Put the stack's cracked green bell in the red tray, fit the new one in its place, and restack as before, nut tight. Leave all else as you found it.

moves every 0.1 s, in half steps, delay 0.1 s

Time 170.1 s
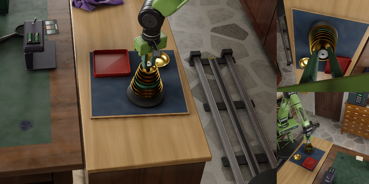C545 R517790569500600500418500443025e590640549

R498498500500418500500
R498498500500418500500
R498498500500418500500
R498498500500418502500
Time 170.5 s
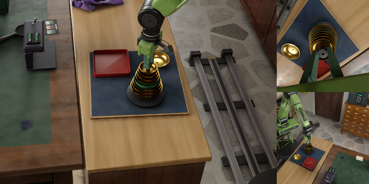C545 R517790569500600500466500406024e590640549

R499500498500418502500
R499500498500420500500
R499498498500420500500
R499498498500418500500
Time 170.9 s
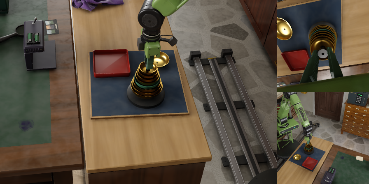C545 R517790569500600500527500404024e590640549

R499498498500418500500
R499498498500418500500
R499498498500418500500
R499498498498418500500
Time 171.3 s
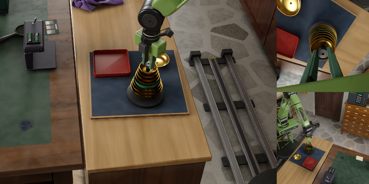C545 R517790569500600500578500437024e590640549

R499498498498418500500
R500498498500420500500
R500500498500420500500
R500500498500418500500
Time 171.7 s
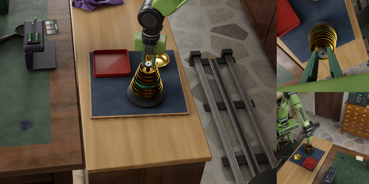C545 R517790569500600500600500494024e590639549

R500500498498418500500
R500500498498418500500
R500500498500420500500
R500500498500420500500
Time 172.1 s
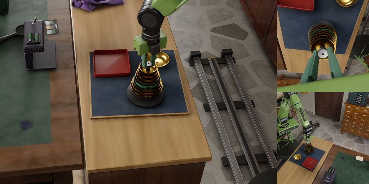C545 R517790569500600500585500553024e590640549

R500498498500434500500
R500496498498452500500
R500496498498474500500
hold
